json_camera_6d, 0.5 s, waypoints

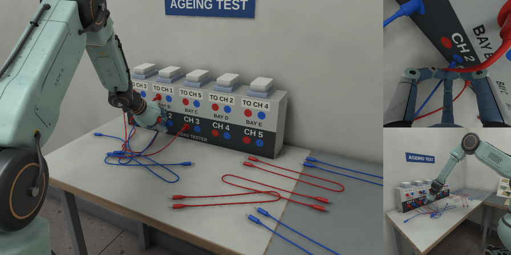R -104 -2 1152, 43 41 80, 90 -22 -38, 0, tips 0 -9 133, 6 2 131, -6 6 134. Base. Camera 546, -3 -90 -43
{"arm": {"position": [-0.104, -0.002, 1.152], "rotation": [-0.018, -0.884, 0.467, 0.901, -0.216, -0.376], "gripper": 0.000, "thumb": [0.000, -0.009, 0.133], "index": [0.006, 0.002, 0.131], "middle": [-0.006, 0.006, 0.134]}, "base": [0.000, 0.000, 0.000]}

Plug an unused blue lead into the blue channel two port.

{"arm": {"position": [-0.097, -0.002, 1.160], "rotation": [-0.018, -0.885, 0.466, 0.901, -0.216, -0.376], "gripper": 0.000, "thumb": [0.000, -0.001, 0.126], "index": [-0.005, -0.003, 0.123], "middle": [0.007, -0.004, 0.122]}, "base": [0.000, 0.000, 0.000]}
